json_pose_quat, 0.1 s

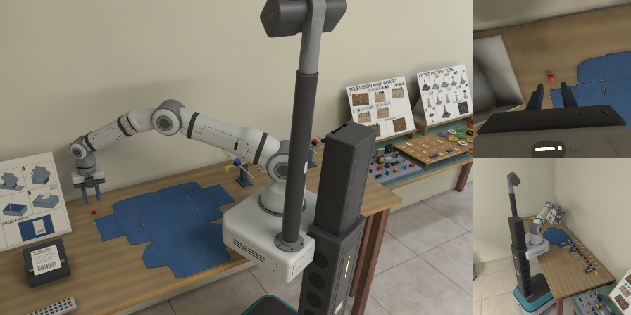R 688 360 70, 0 0 -100, -39 -92 0, 34. Base. Camera -576 969 1003, 57 -65 -49, -74 -67 2
{"arm": {"position": [0.688, 0.360, 0.070], "rotation": [0.001, 0.980, -0.198, -0.002], "gripper": 0.034}, "base": [0.000, 0.000, 0.000]}

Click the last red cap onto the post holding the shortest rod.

{"arm": {"position": [0.688, 0.359, 0.053], "rotation": [-0.002, 0.980, -0.198, 0.001]}}
